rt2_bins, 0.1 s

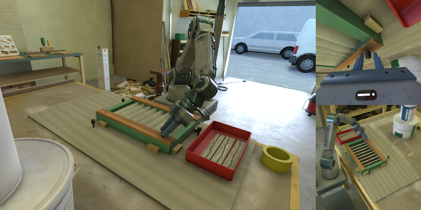R 579 230 92, 44 -44 -78, 71 70 0, 28. Base. Camera 1097 546 463, -76 -52 -40, -58 81 4

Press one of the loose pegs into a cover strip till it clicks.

0 128 128 129 138 138 128 189 128 128 128
